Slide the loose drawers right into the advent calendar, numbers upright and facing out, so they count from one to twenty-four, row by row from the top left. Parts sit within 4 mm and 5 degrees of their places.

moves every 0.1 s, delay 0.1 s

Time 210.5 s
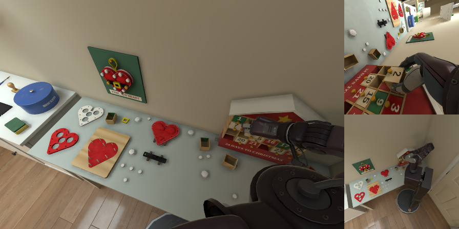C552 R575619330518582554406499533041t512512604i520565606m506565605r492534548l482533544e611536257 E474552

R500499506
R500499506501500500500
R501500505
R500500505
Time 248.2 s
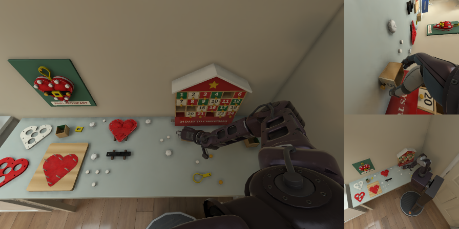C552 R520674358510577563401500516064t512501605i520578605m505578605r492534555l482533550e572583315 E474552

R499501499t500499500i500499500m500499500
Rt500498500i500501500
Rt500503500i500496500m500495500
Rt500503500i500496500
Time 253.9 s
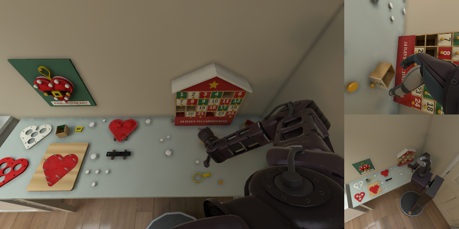C552 R544664349546578542432500574064t513501605i520577606m506576606r492534555l482532550e582577311 E474552

R494481499489481513500t500504500i499498500m500497499
R492485498488479513500t500502500i500498500m500499500
R491489498487478512500t500504500i500498500m500497500
R491491499487478511500t500500499m500501500
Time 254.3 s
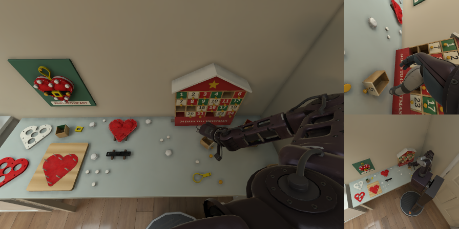C552 R540657349521590538416496554060t513503605i520576606m505575605r492534555l482532550e591567307 E474552

R493492500488478509500t500505500i500498500m500498500
R494492500488477507500t500499500i500500499m500502500
R496494499489476504500
R497494499491474503500i500501500
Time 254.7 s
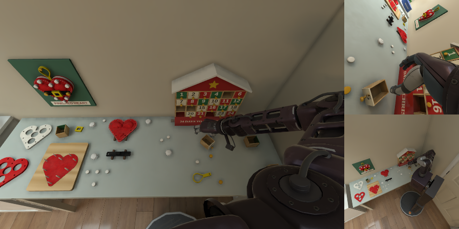C552 R538654348500597526404493526057t513505605i520575605m505575605r492534555l482532550e594563304 E474552

R499495497495471501500
R502496497500470500500
R505498496506470500500
R508500496510471500500
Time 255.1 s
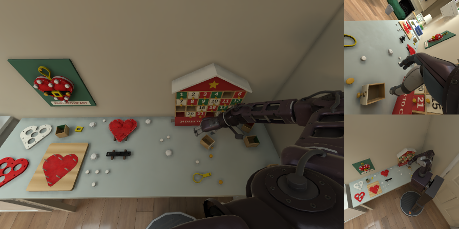C552 R538653347490598520401493487060t513503605i520576605m505576605r492534555l482532550e592565306 E474552

R512501496514474501500
R515503496517477503500
R516506496517480505500
R515508496516481506500
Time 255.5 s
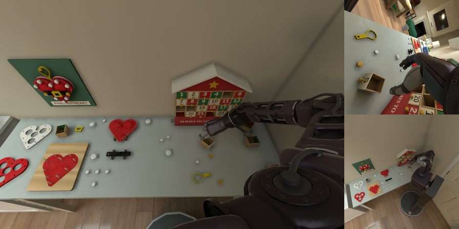C552 R543654346478592533412497452060t513503605i520576605m505576605r492534555l482532550e593566305 E474552

R513511497514484506500
R510514498512488505500
R506518499507493503500
R504519499
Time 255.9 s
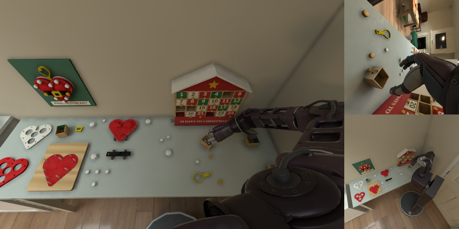C552 R547658346463582543424500436060t513503605i520576605m505576605r492534555l482532550e593569303 E474552

R501516499
R500510499
hold
hold
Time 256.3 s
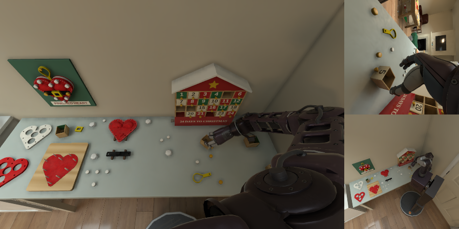C552 R548664346463582544424500435060t513503605i520576605m505576605r492534555l482532550e590575304 E474552

hold
R500509500500499500500
R500519500
R500524499
R500521499t500503500i500496500m500496500
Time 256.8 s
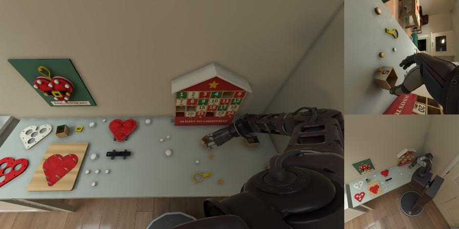C552 R548668346462582543425500434060t513503605i520576605m505576605r492534555l482532550e588578305 E474552

R500516499t500504500i500498500m500497500
R499511499t500503500i500497500m500497500
Rt500505500i500497500m500497500
Rt500499500i499500500m500499500
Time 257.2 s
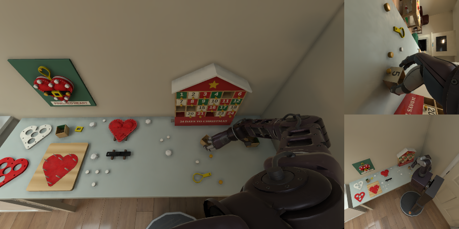C552 R549675346462582543425500434054t513506605i520573605m505573605r492534555l482532550e584584305 E474552

Rt500499500i499500500
Rt500503500i500495500m500495500
Rt500504500i501495500
Ri501495500m500495500
Rt500504500i500495500m500496500
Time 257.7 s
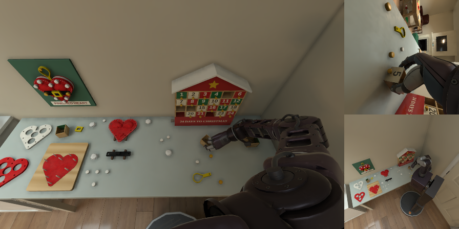C552 R549675346462582543425500434046t513509605i520568605m505568605r492534555l482532550e583585305 E474552

Rt500502500i500499500m500499500
Rt500510499i499496500m500496499r500500499l500501499
Rt501517497i499493499m500493498r500500497l501500498
Rt501518497i499492499m500492498l501500498
R499500500500499500500t501519496i499489498m500489497l501500498
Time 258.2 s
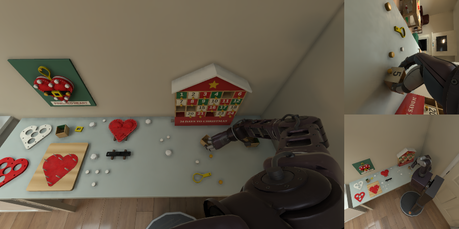C552 R549675346462582543425500434042t513512605i520566606m505566605r492534554l482533549e583585305 E474552

Rr500500498l500500498
Rr500500498l500500498
Rt501519497m499490498r500500498l500500498
hold
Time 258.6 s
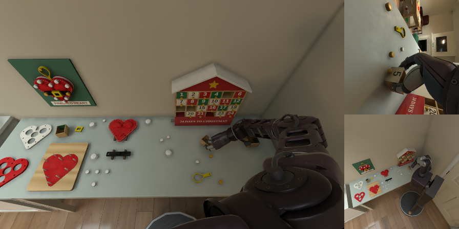C552 R549675346462582543425500433041t513511604i520565605m505565605r492534551l482533546e583585305 E474552

R499498499r500500498l500501498
R500489499
R501478500500501500500
R503464502500505500500r500501499l500501499
R505454503500509500500
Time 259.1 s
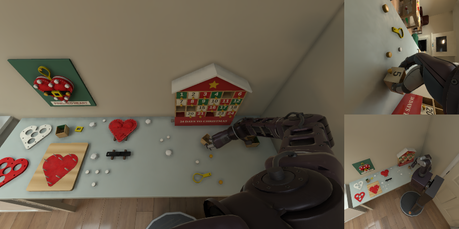C552 R549671346462582543425500434041t513511604i520565605m505565605r492534549l482534544e586581305 E474552

R509446505500515500500
R513444508500521500500r499501499
R515443510500525500500
R515443511500527501500
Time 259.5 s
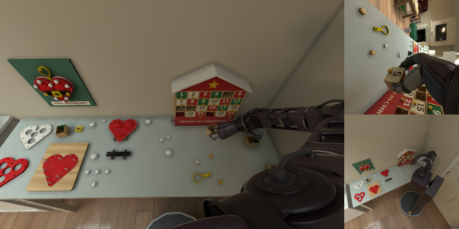C552 R553651349472582550414501450041t513511604i519565605m505565605r492535548l482535543e597564299 E474552

R515443511500526501500
R515445512500524500500
R512454517500520500500
R509466521500515500500
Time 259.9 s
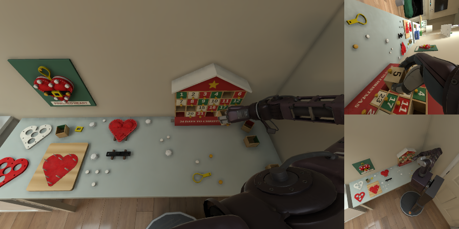C552 R560629354491582556401500484041t513511604i519565605m505565605r491535547l482535543e604546290 E474552

R505480523500509500500
R502489521
R499497515
R499499509
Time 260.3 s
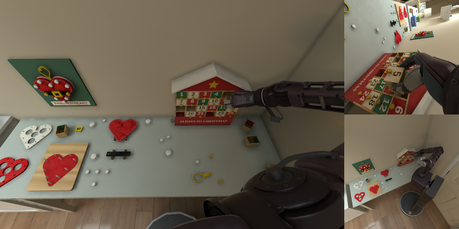C552 R563619362499582557400500499041t513511604i519565605m505565605r491535547l482535543e604542289 E474552

R499499504
hold
hold
hold
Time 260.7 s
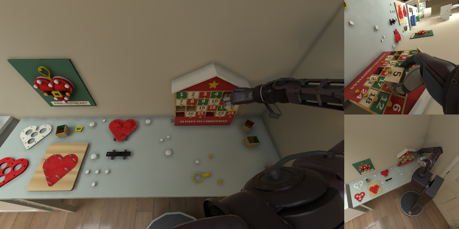C552 R563619365499582557400500498041t513511604i519565605m505565605r491535547l482535543e603543291 E474552

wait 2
R498500500
hold
R498500500
Rt500520497i500491499r500501499
hold
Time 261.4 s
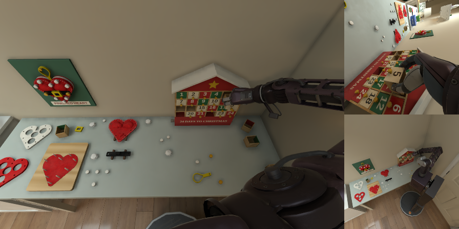C552 R563619365499582557400500498041t513511604i520565605m505565605r491535547l482535543e603543291 E474552

hold
R499499501501499500500
R499499503502499501500
R498499505502499501500
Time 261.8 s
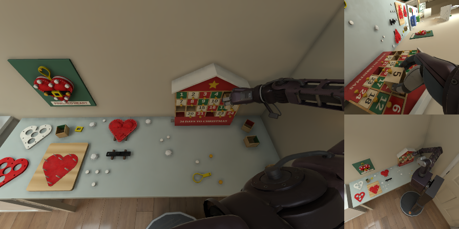C552 R563619365499582558400500498041t512511605i520565605m505565605r491536547l482535543e603543291 E474552

R499499506
R499499506
R499500505
R498500505
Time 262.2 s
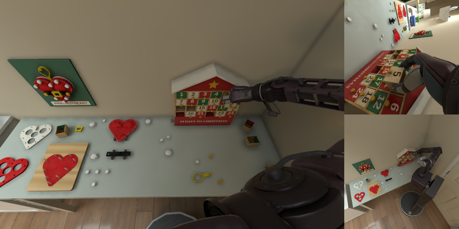C552 R563619367498581559400499497041t512511605i520565605m505565605r491536547l482535543e603545292 E474552

R498499505
R499499506
R499499506
R499499506
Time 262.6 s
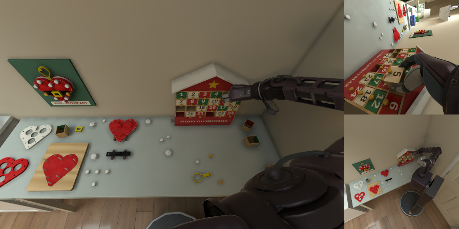C552 R563619370498581559400499497041t512511605i520565605m505565605r491536547l482535543e603547293 E474552

R499500505
R499500505
R498499505
R498499506t502520496
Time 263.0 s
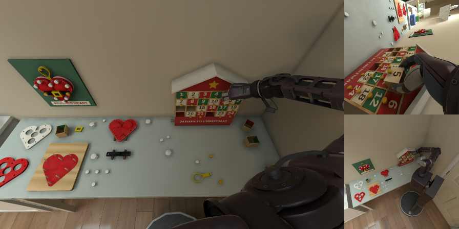C552 R563619372498581559400499497041t512511605i520565605m505565605r491536547l482535543e602549294 E474552

R499499506
R499499506
R499499505
R498499504
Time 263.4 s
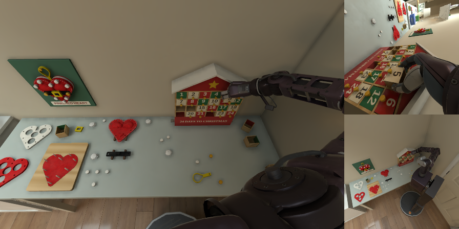C552 R563619375498581559400499497041t512512604i520565606m505565605r491536547l482535543e601551295 E474552

R498500502
hold
hold
Rt501512498i499494499m500494498
Rt500502500i500499500m500499500
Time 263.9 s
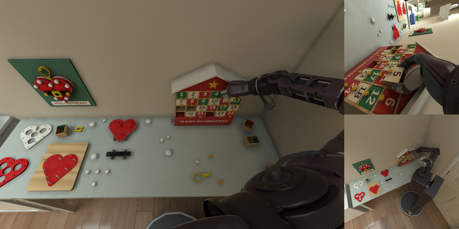C552 R563619375498581559400499497041t513511604i520565606m505565605r491536547l482535543e601552296 E474552

R499499499t500498500i500502500m500502500
R499499499500500501500t500497500i500504500m500504500
R499499497t500493500i500508500m500508500r500499501l500500501
R499500493500500500500t500492500i500509500m500509500l501498503
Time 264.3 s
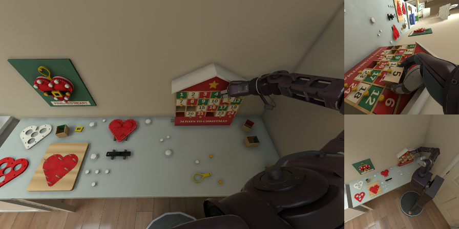C552 R563619375497581559400499497047t513508604i520568606m505568605r491536547l482535543e601551295 E474552

R499500488502500500500t500495500m500506500r500499505l500498506
R499499483504500500500t500499500r500499504l500499503
R500499482507500500500
R501500483509500500500r500499503l501500502
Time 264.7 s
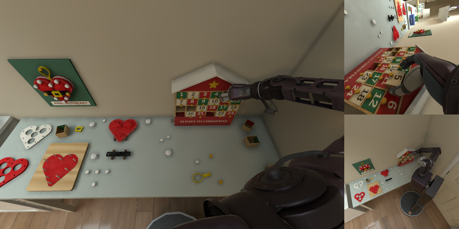C552 R563618370497578562400499497061t512503605i520576606m505576605r492534551l482533547e602548293 E474552

R507502488510500499500l500500501
R513502494511501499500l500500501
R516502499511501500500r500500502l500500501
R515501502509500500500
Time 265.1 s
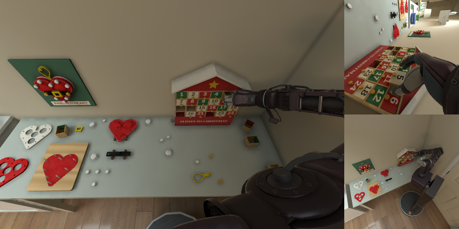C552 R567619367498569573400499498060t512503605i520576606m505576605r492533554l482533549e605545289 E474552

R510501506506500499500
R503500510504500499500
R499500514502500500500l500500501
R498500516
